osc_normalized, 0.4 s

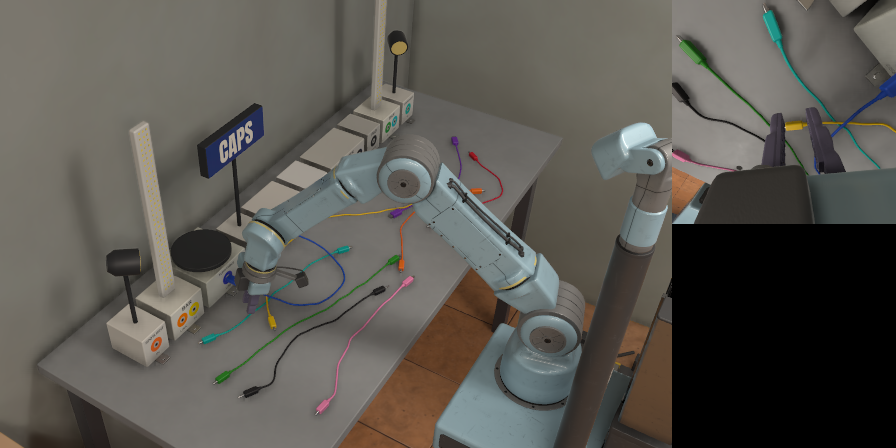R 620 206 76, 15 18 -97, 79 -62 0, 23. Base. Camera -152 1123 1286, 40 -65 -64, -85 -53 1

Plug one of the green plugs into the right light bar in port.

[-0.142, 0.561, -0.050, 0.011, -0.006, 0.422, 0.37, 0.000, 0.000, 0.000]
